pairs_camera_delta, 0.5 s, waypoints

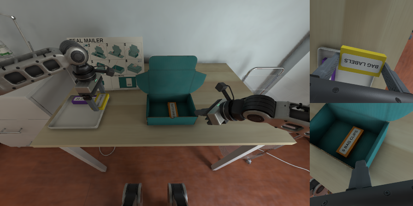R 191 42 486, -43 13 89, 76 -49 43, 0. L -246 -13 489, 0 67 74, 0 74 -67, 89. Base. Head 0 48. Camera 1215, 0 -67 -74

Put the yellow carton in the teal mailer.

R: position x=+1 y=+6 z=+6 rotation rx=-1.1 ry=+0.6 rz=-0.1 grip=+1 | L: position x=+143 y=-2 z=+8 rotation rx=+0.0 ry=+0.1 rz=-0.4 grip=-5 | base forward=+0 left=+0 turn_left=+0.0
